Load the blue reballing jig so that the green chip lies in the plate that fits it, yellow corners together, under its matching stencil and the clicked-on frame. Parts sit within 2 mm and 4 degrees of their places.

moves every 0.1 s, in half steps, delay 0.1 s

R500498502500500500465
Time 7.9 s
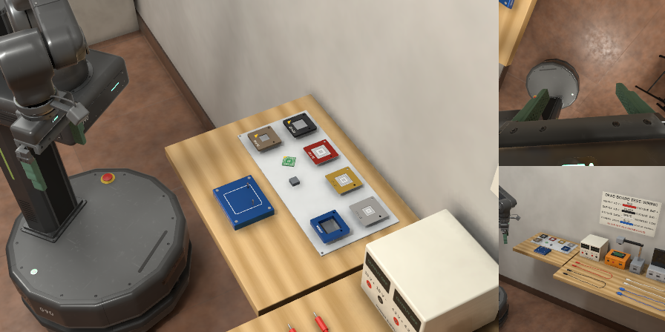C546 R401707453500600500459500409110e384594527

R505500507
R515504512500502500500
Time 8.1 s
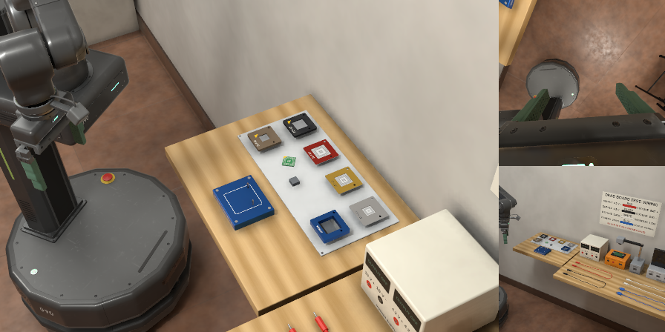C546 R401707453500600500459500409098e385594527

R534510525500506500500
R555518538498510500500
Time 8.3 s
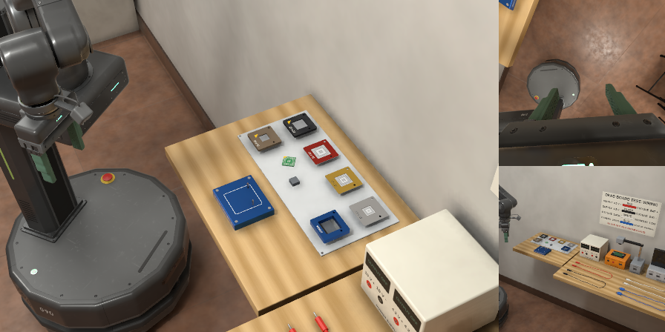C546 R403707455500600500458500409075e385594527

R575526552498514500500
R594530564500518500500
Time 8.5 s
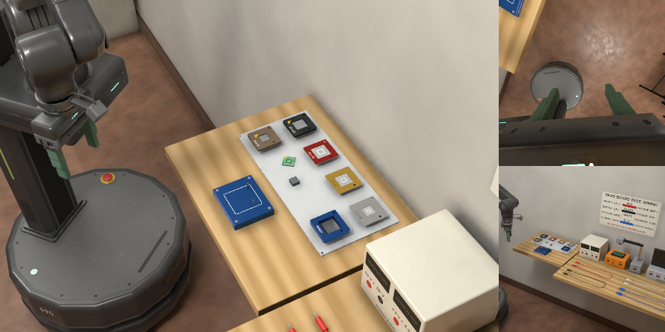C546 R412711460500600499453499412075e388594529

R604534571500518500500
R605534573500518498500
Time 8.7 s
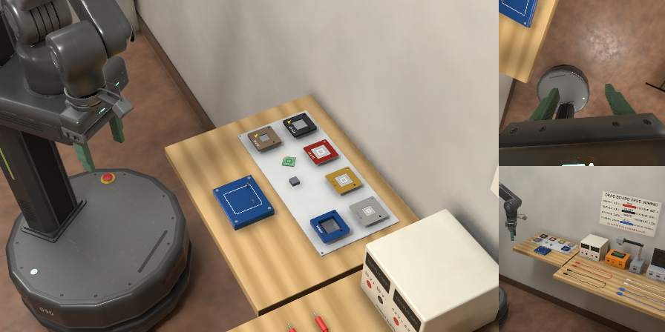C546 R421713466499600500448499415075e391595530

R605536573500520498500
R605536573500520498500
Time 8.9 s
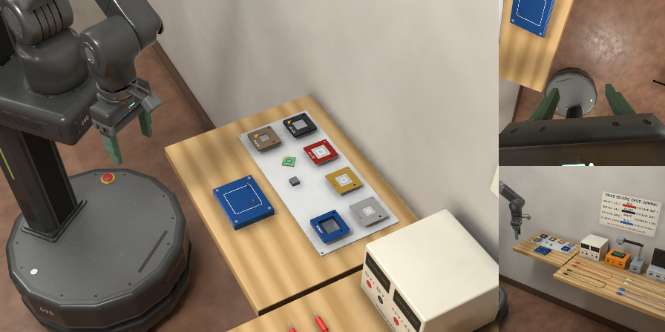C546 R435718475500600499441499420075e398596533

R605536573502520498500
R605536573502518498500
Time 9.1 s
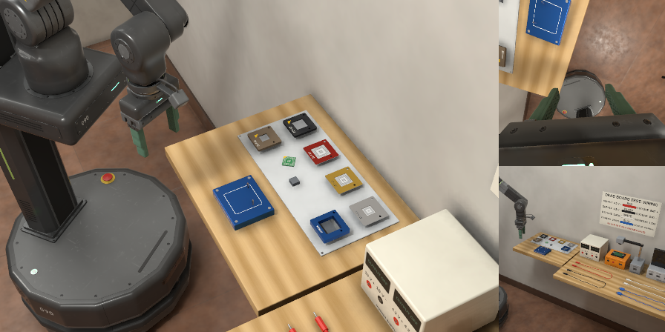C546 R446722483500600500435499424075e405598534

R606536571500518498500
R606534571500520498500
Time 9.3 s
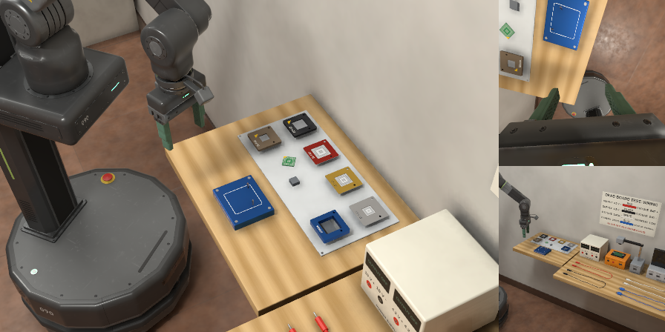C546 R457726491500600500430499429075e412600536

R605534573500520498500
R605536573500520498500
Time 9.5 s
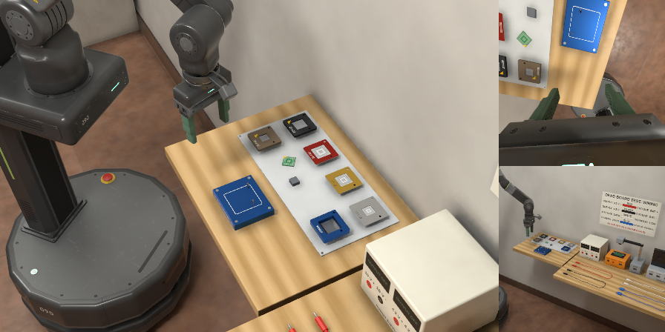C546 R465729496500600500426499433075e416602537

R606536571500518498500
R606536571502518498500
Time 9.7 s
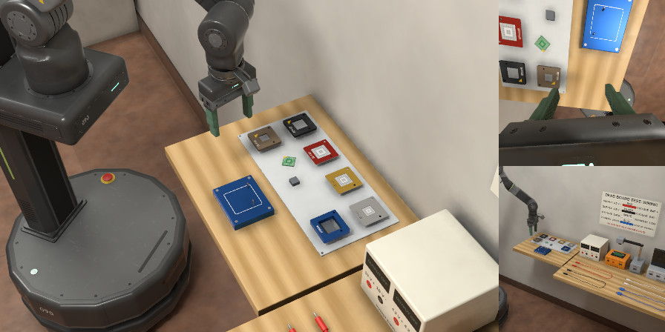C546 R477733504500600499421499438075e423605540

R606536571502520498500
R604534569500520500500
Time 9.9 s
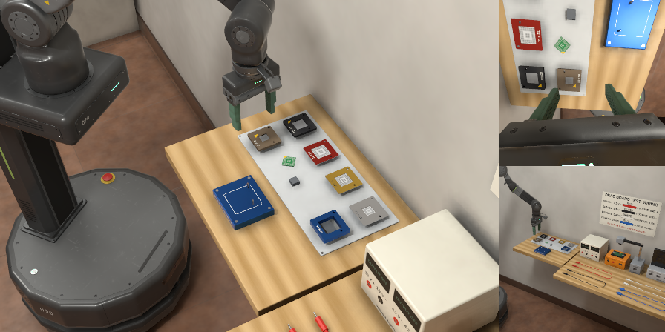C546 R488737512500600500417500444075e431609543

R596534564500518500500
R585536557500514498500
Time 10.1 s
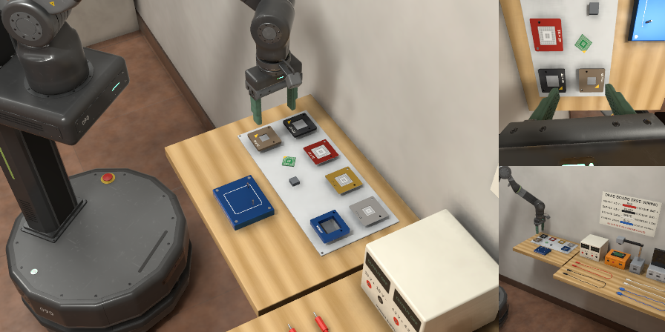C546 R501741521499600499413499451075e442617548

R560542540500510498500
R534548521500506498500
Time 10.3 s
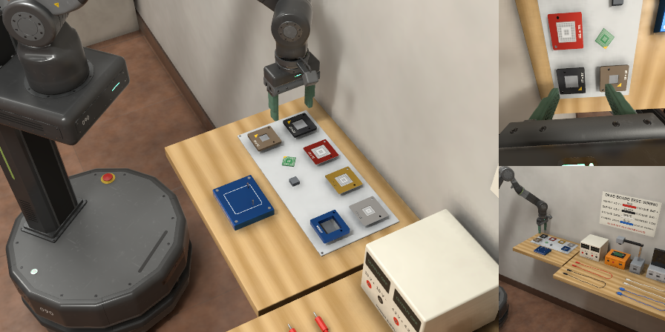C546 R509746526499600499411499455075e447622550

R513542507
R504530502
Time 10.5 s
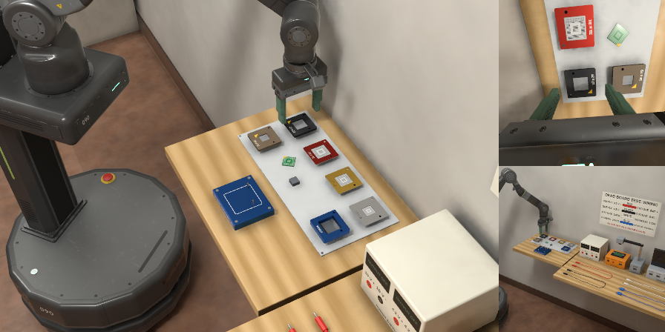C546 R511751527499600499410499456075e450626551

R498514500
hold
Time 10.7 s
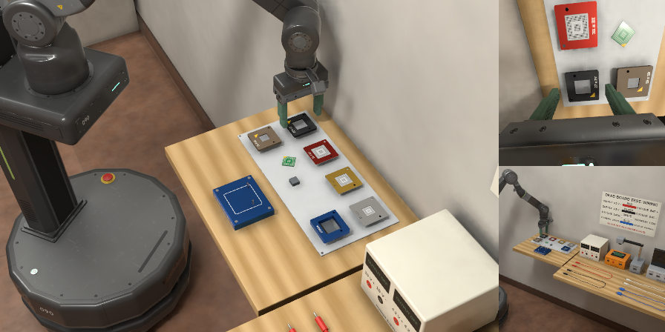C546 R511753527500600500410499456075e451627551

hold
R498500500
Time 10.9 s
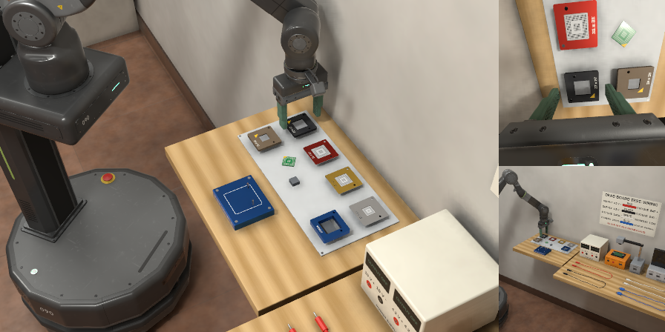C546 R511753527500600500410500456075e451627551

hold
hold
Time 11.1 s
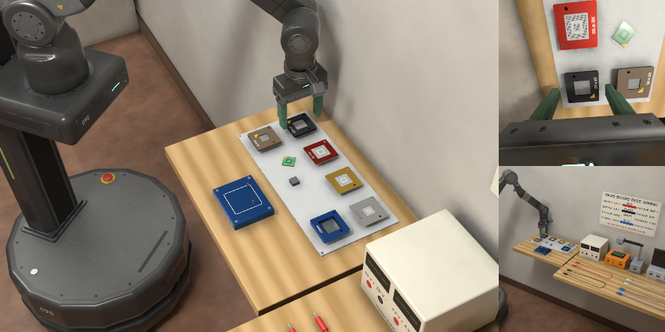C546 R511753527500600500410500456075e451627551

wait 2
R498496500
R496496500
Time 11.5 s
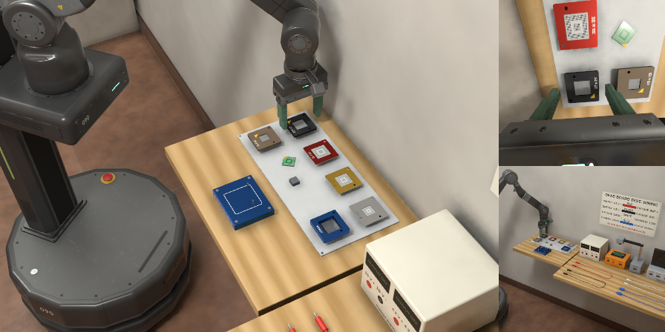C546 R511753527500600500410500456075e451627551

hold
hold
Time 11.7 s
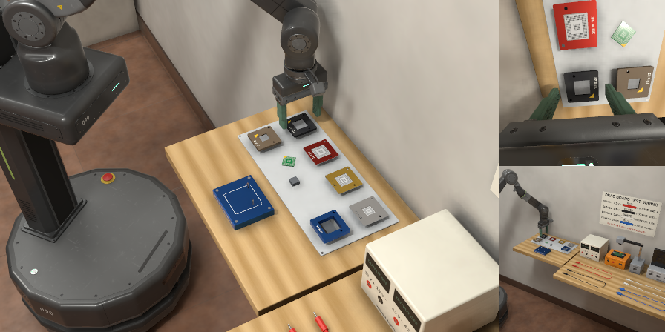C546 R510753527500600500410500456075e451627551

hold
R498506498
R498514498
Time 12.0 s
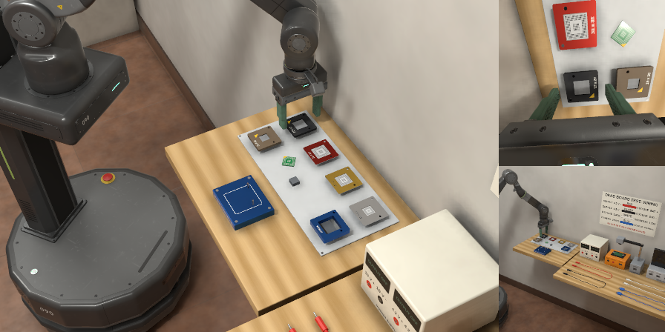C546 R510754527500600500410500456075e451627550

R498518500
R500514500
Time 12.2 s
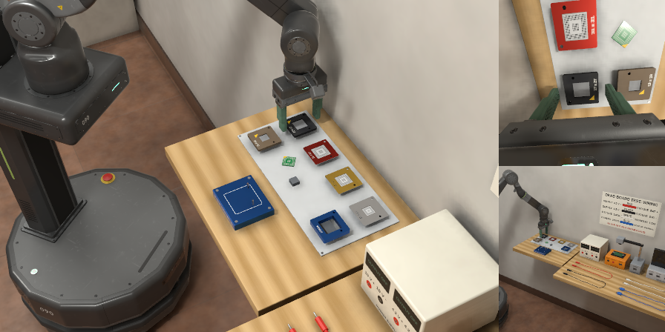C546 R510755526500600500410500456075e452628550

R498508500
R498502500
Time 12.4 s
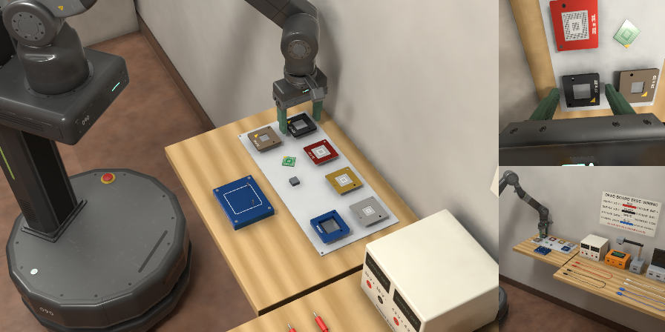C546 R510757526500600500410500456075e453629550

hold
R498498500500500500478
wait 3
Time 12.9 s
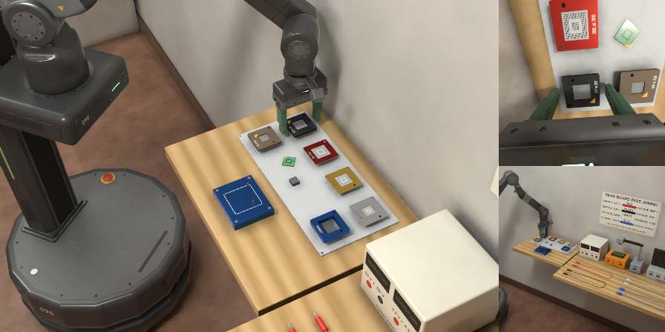C546 R510757526500600500410500456075e453629550

hold
hold
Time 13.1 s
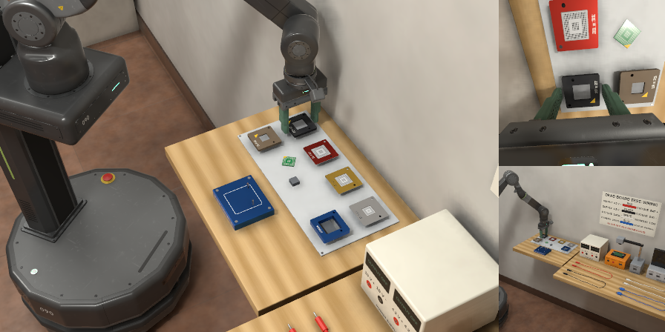C546 R510757526500600500410500456058e453629550

hold
R498498500500500500495
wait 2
R498488500
R498474498
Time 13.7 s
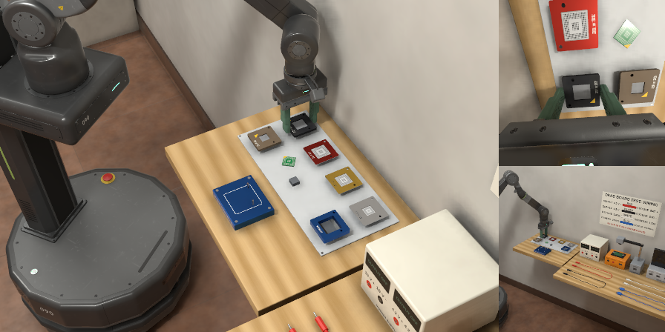C546 R510757526500600500410499456058e453629550

R491458487
R481450470
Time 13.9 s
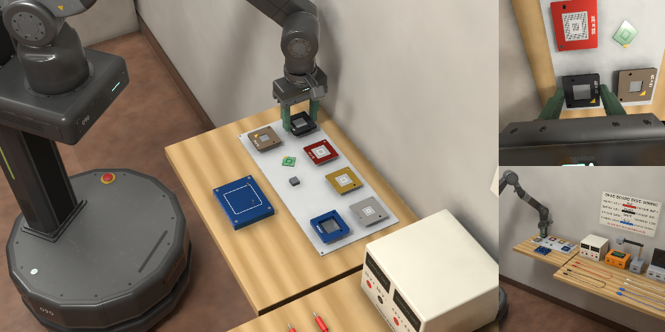C546 R510754526500600500410499456058e451626550

R465460446
R455478425
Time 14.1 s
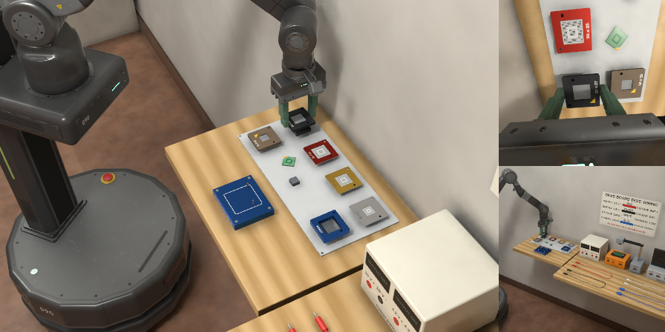C546 R509749524500600500410500456058e449624549

R448492412
R447496410
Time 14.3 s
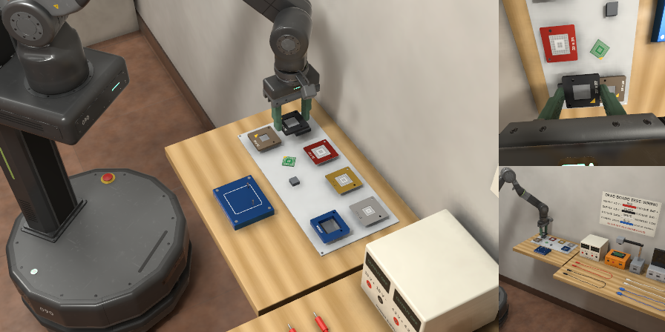C546 R503747513500600500410500456058e445621542

R445500410500500500500
R445500410
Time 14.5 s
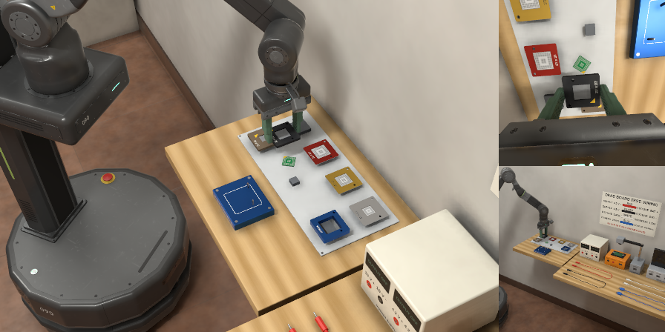C546 R499747506500600500410500456058e444621539

R445498410
R444498412
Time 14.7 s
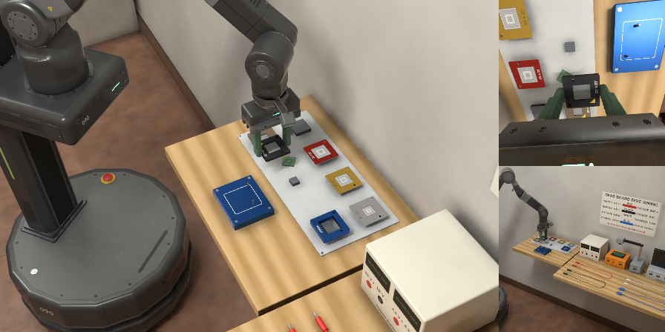C546 R492747494500600500410500456058e440621530

R448498416
R451500423
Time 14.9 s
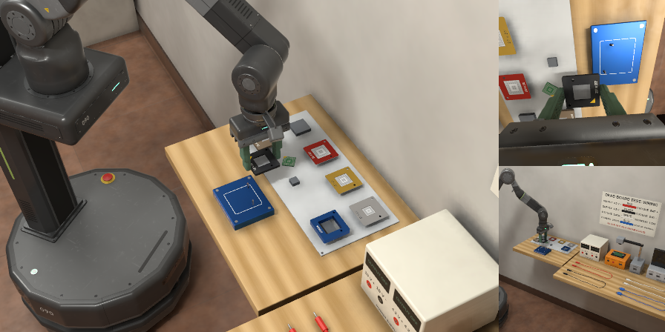C546 R487747487500600500410500456058e439620528

R460506438
R471514453
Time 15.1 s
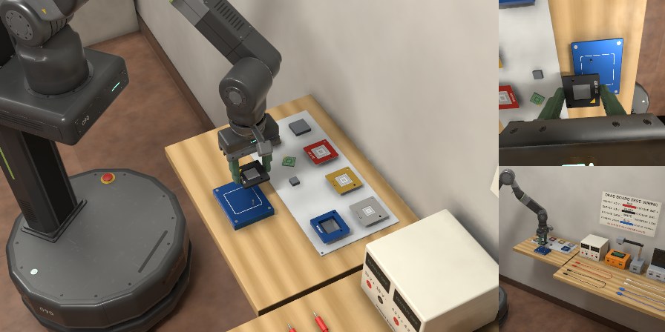C546 R482747478500600500410500456058e436621523

R486516477
R495516493
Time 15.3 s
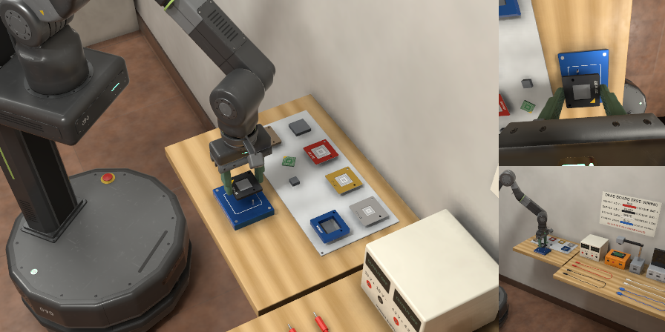C546 R479748473500600500410500456058e436622519

hold
hold
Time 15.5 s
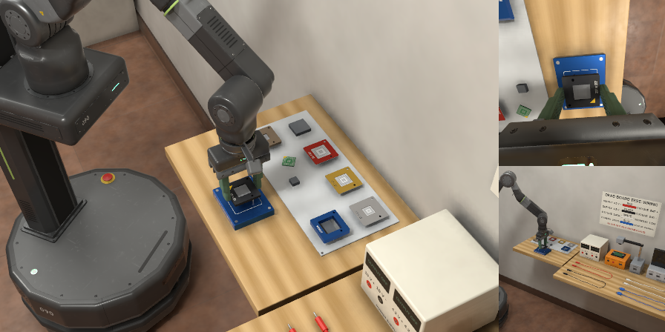C546 R479750472500600500410500456058e436623518

R500498502
hold
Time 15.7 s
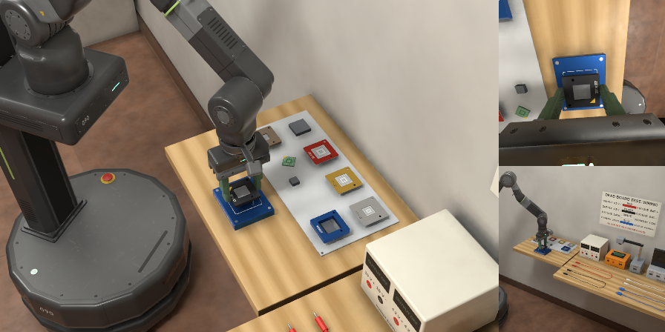C546 R479751472500600500410500456058e436623518

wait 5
R500498502
hold
hold
hold
R498502502
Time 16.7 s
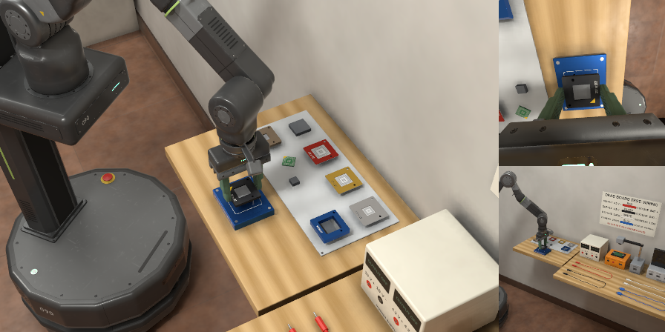C546 R479751472500600500410500456058e436623518

R498506502
R498508502
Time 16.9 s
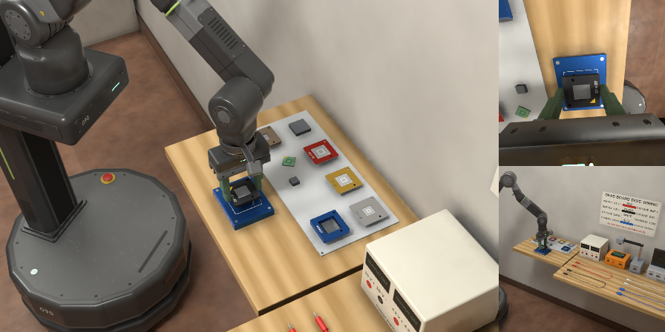C546 R479752472500600500410500456058e437624518

R498508502
R498510502
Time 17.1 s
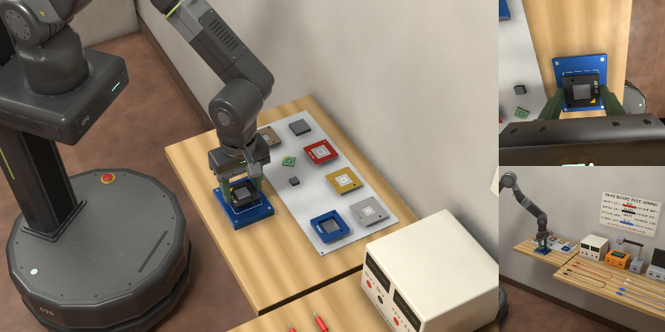C546 R479753472500600500410500456058e437624517

R498512502
R500514502
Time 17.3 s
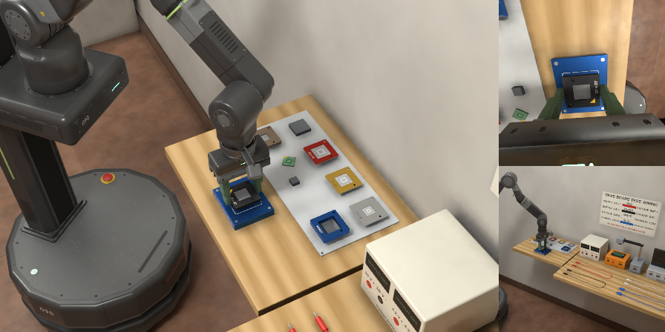C546 R479754472500600500410500456058e437625517

R500512502
hold
